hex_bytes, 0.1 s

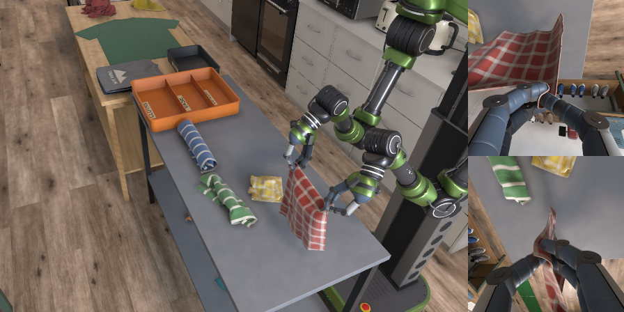R 239 811 899, -10 97 -21, 93 17 32, 0, tips 0 -3 145, 12 2 146, -12 5 147. L 322 812 724, -55 83 -1, 18 11 -98, 0, tips 0 1 140, 12 -7 145, -12 -4 144. Base. Camera 1083, 4 65 76, 100 -5 0

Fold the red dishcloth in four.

7F184F8357EA7DD805FF280080080080080080080080080086080F80C800800800FFF800800800800800800800800800800800800
